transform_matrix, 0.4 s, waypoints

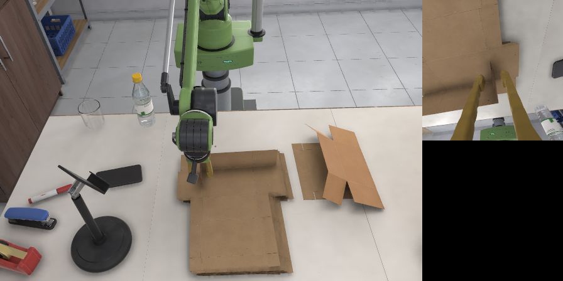R 921 -31 82, -31 -2 -95, 7 -100 0, 36. Camera 1589 49 917, -69 -4 -72, -1 100 -5
matrix: 0.947 0.065 -0.314 0.921 0.061 -0.998 -0.021 -0.031 -0.315 0.001 -0.949 0.082; gripper: 0.036

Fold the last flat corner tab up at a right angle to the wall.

matrix: 0.922 0.267 -0.280 0.927 0.263 -0.963 -0.055 -0.011 -0.285 -0.023 -0.958 0.133
